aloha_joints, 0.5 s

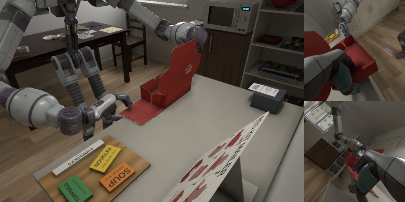R joints 40 48 -38 87 137 -60 -104, 622 -181 8, 18 68 -71, -3 72 69, 46, tips 21 25 153, 30 91 155, 6 91 154. L joints 59 36 -41 91 78 -86 -55, 681 169 35, -1 11 -99, 1 99 11, 54, tips 21 -20 153, 30 -95 154, 6 -95 154. Torso joints 516. Base. Camera 1247 -659 565, -57 61 -54, 74 67 -2
[1.029, 0.633, -0.714, 1.588, 1.353, -1.496, -0.957, 0.46, 0.021, -0.020, 0.153, 0.030, -0.095, 0.154, 0.006, -0.095, 0.154, 0.694, 0.845, -0.657, 1.527, 2.393, -1.042, -1.811, 0.38, 0.021, 0.025, 0.153, 0.030, 0.091, 0.155, 0.006, 0.091, 0.154, 0.516, 0.000, 0.000, 0.000]

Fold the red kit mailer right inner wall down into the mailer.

[1.013, 0.622, -0.722, 1.557, 1.341, -1.471, -0.988, 0.46, 0.021, -0.021, 0.153, 0.030, -0.095, 0.154, 0.006, -0.095, 0.154, 0.752, 0.884, -0.671, 1.651, 2.378, -0.973, -1.681, 0.39, 0.021, 0.025, 0.153, 0.030, 0.092, 0.155, 0.006, 0.091, 0.154, 0.515, 0.000, 0.000, 0.000]
